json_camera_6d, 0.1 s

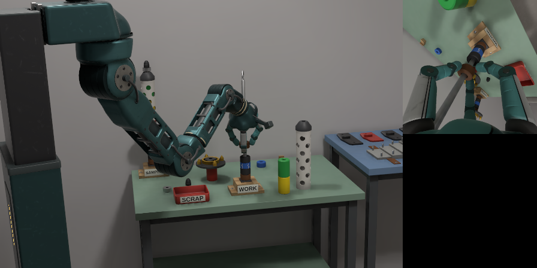R 138 34 1974, 7 75 66, -89 35 -29, 33, tips 0 -27 153, 19 11 151, -22 13 153. Base. Camera 721, -4 -96 -26
{"arm": {"position": [0.138, 0.034, 1.974], "rotation": [0.446, 0.566, -0.693, -0.892, 0.345, -0.292], "gripper": 0.033, "thumb": [0.000, -0.027, 0.153], "index": [0.019, 0.011, 0.151], "middle": [-0.022, 0.013, 0.153]}, "base": [0.000, 0.000, 0.000]}

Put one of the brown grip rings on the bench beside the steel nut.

{"arm": {"position": [0.137, -0.010, 1.962], "rotation": [0.447, 0.566, -0.693, -0.891, 0.345, -0.294], "gripper": 0.018, "thumb": [0.000, -0.023, 0.151], "index": [0.020, 0.011, 0.151], "middle": [-0.018, 0.010, 0.151]}, "base": [0.000, 0.000, 0.000]}
